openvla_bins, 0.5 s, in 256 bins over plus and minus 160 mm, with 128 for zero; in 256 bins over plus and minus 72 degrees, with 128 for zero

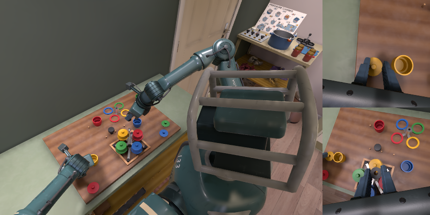R -144 36 846, -56 47 68, 30 -65 70, 20. L -352 250 796, -38 29 88, 81 -35 47, 27. Base. Camera 849, 9 -70 -71

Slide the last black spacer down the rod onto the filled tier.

148 155 108 129 124 124 34 128 128 128 128 128 128 62 128 128 128
